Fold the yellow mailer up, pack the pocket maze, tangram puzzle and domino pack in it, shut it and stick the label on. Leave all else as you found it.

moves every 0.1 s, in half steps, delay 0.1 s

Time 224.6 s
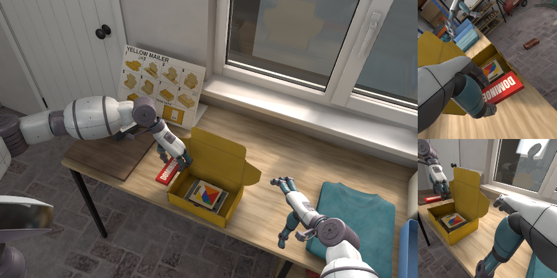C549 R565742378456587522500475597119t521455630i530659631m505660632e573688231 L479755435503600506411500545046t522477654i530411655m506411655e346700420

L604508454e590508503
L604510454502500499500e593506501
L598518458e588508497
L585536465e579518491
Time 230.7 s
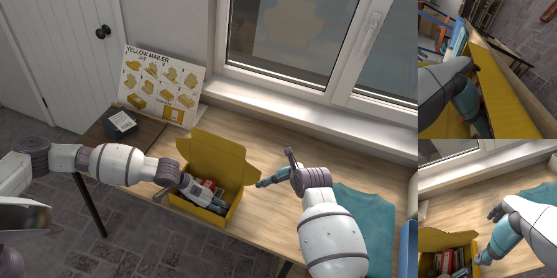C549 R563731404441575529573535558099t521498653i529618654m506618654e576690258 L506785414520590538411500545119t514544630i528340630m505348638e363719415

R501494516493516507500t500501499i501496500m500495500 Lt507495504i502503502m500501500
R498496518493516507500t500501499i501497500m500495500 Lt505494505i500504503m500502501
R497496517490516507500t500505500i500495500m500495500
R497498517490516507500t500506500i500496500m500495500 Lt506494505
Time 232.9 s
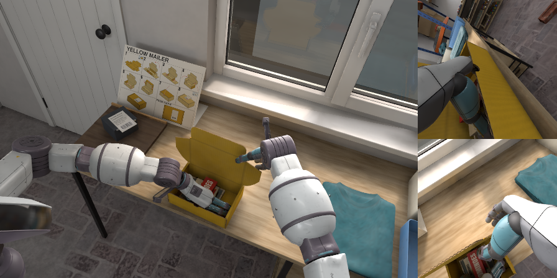C549 R546730421440572534580552529072t521512653i530604655m506604654e573692282 L506786414519590538411499546119t514544630i528339628m505346636e364719415

hold
R502508496489514508500
R501512492474528516500
R499514488468536520500
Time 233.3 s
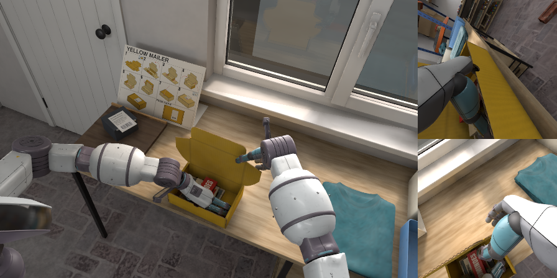C549 R547730421440572535580555526072t521512653i530604655m506604654e573692282 L506786414519590538411499546119t514544630i528339628m505346636e364719415

R500512490468536520500
R499514488470534521500
R498514487474532526500e495496521
R494518485477530533500
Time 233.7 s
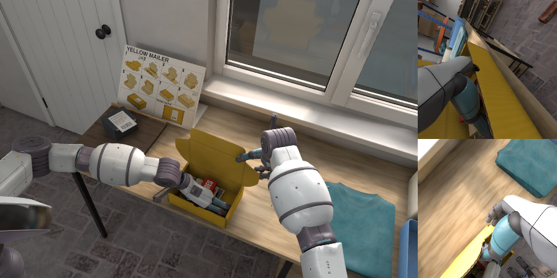C549 R546732419438570535573568493073t521511653i530604655m506604654e572692288 L506786414519590538411499546119t514544630i528339628m505346636e364719415

R492520486480528538500t501502500
R494522487491518543500
R498518490503508547500m498500501
R503518490513502550500t502502500
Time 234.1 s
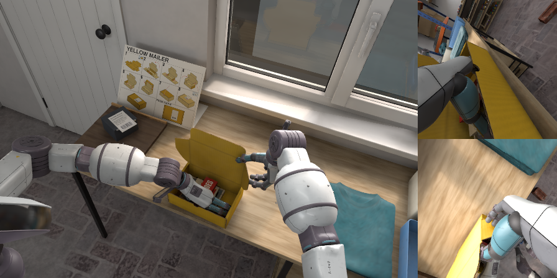C549 R544734416428557540551582473073t520511653i530604655m507604654e571694288 L506786414519590538411499546119t514544630i528339629m505346636e364718415

R503516493517502549500
R507514495514506549500
R508510497509510548500e496534473
R510506498502516548500t501500500m500501500
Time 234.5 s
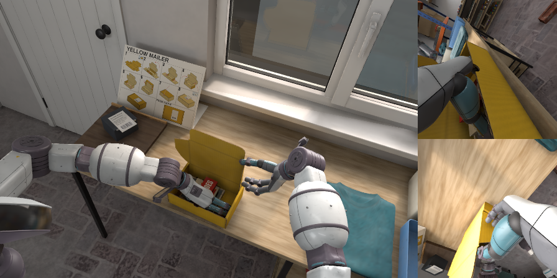C549 R544736414415527546520596482071t522513653i530604655m505604655e571703281 L506786414519590538411499546119t514544630i528339629m505346636e364718415

R510504500496520547500t500499500
R510500503492522545500m500499500
R505498507485518538500t499499500
R501492509472512519500m500498500
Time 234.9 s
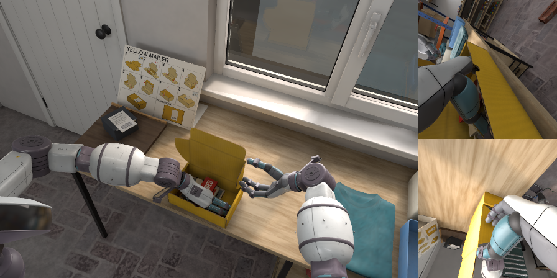C549 R546735414418500557486597480072t522512653i530604655m505606655e570709277 L506786414519590538411499546119t514544630i528339629m505346636e364719415

R496486515458504500500
R492480520453498489500
R486482522452496487500
R469492522457494494500m500498499
